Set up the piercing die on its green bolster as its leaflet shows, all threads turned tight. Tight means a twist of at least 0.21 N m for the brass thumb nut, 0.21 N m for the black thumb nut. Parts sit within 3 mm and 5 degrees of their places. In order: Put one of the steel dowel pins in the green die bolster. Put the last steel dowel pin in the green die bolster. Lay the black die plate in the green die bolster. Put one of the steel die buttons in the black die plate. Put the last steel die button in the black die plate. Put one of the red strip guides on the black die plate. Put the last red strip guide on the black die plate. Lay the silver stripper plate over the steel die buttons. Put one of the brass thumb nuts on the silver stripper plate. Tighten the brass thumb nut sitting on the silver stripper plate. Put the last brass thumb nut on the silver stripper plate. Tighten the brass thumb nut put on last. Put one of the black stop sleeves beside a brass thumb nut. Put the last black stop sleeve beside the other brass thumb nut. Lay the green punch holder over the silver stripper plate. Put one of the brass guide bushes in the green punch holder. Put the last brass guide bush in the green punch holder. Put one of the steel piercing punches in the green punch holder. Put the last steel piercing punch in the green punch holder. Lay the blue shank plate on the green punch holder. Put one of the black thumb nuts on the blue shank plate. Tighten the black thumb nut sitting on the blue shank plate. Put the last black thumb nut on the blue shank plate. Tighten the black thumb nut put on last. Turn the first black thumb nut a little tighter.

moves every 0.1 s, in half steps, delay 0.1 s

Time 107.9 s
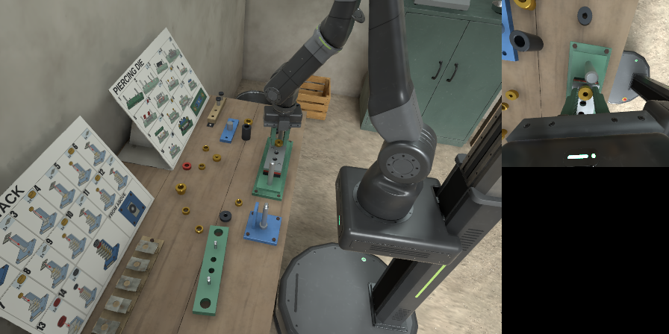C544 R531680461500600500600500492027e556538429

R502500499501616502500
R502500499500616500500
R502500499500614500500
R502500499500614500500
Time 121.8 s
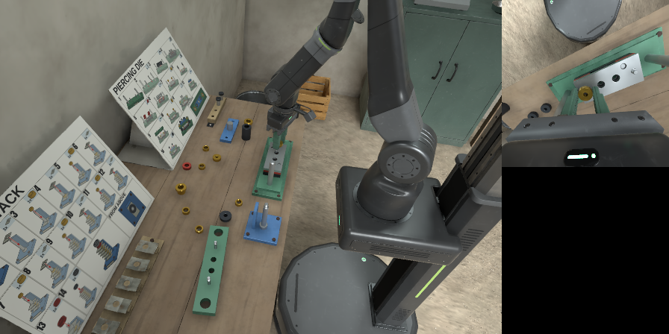C544 R532680461501600500447500416027e556538430

R499498503501522502500
R499498503501542502500
R499498503501552502500
R499498503500556500500
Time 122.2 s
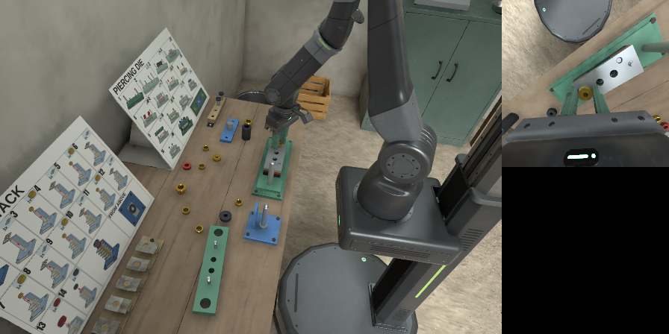C544 R532680461500600500430500429027e556538430

R499498503502556499500
R499498503503554501500
R501498502503540501500
R501498502501526502500
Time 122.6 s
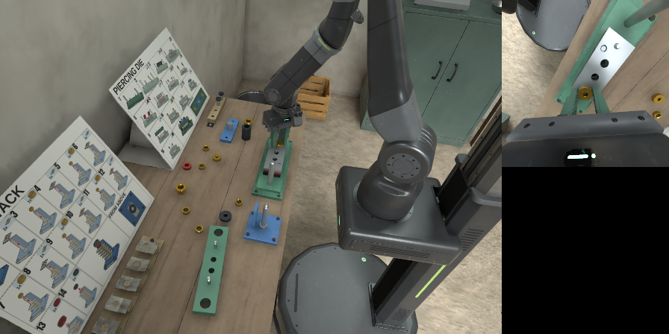C544 R531680461500600500408500461028e556538430

R503498501500520500500
R503498501500520500500
R503498501500520500500
R502500499500522500500
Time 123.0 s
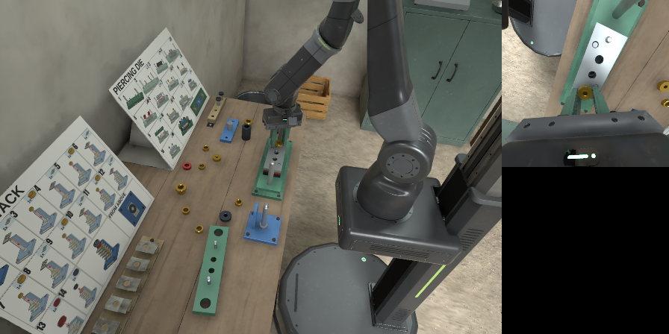C544 R531680461500600500403500474027e556538430

R503500498500534500500
R502500499502548499500
R502498499502554499500
R502498499500554500500
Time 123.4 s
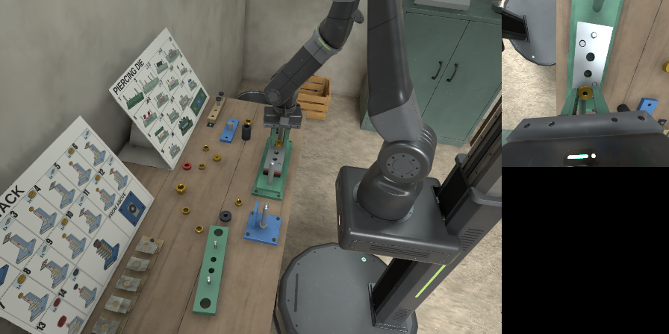C544 R531680461500600501400500504027e556538430

R502500499500484500500
hold
hold
hold
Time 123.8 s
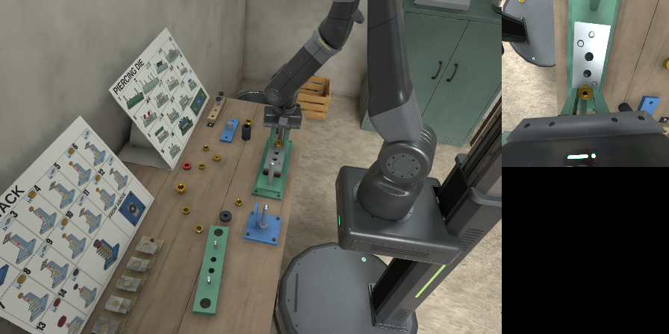C544 R531680461500600501400500502027e556538430

hold
R502498499500534500500
R502498499500570500500
R502498499500586500500
R502500499501586502500
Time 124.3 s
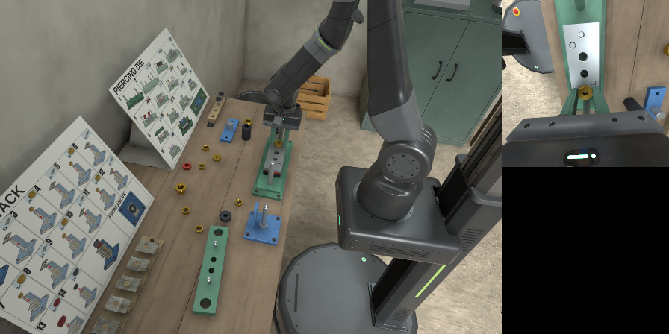C544 R531680461501600500403500526028e556538430

R500500500501584502500
R499500498500584500500
R500498500500586500500
R500498500500580500510
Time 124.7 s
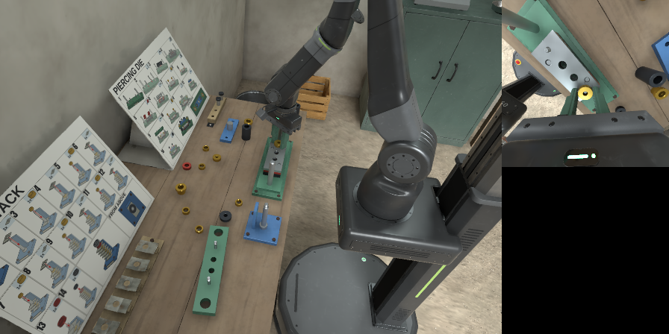C544 R532680461500600500437500578028e556538430

R500498500501550502508
R498500501501520502500
hold
hold
